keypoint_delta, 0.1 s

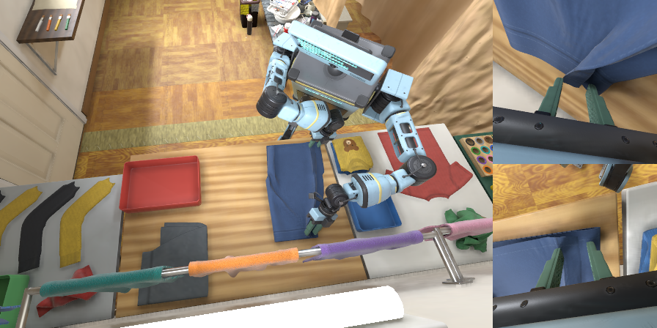R 373 1031 611, -13 99 -3, 98 14 13, 36. L 298 1015 172, -31 80 -52, 89 43 13, 36. Base. Camera 1835, 2 90 43, 100 -2 0

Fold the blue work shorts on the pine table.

R505499502500500499500500499 L504498500501500501501500500 B500500500
